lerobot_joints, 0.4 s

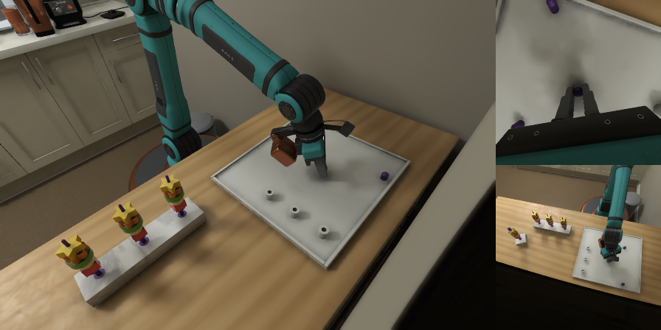R joints -9 2 111 13 51 142, 701 137 32, 26 22 -94, 64 -77 0, 17. Camera 974 -306 540, -58 42 -70, 63 77 -6
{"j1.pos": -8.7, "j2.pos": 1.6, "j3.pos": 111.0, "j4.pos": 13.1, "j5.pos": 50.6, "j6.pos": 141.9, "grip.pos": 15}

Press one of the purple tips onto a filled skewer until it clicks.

{"j1.pos": -1.6, "j2.pos": -2.3, "j3.pos": 110.3, "j4.pos": 13.3, "j5.pos": 55.6, "j6.pos": 140.3, "grip.pos": 0}
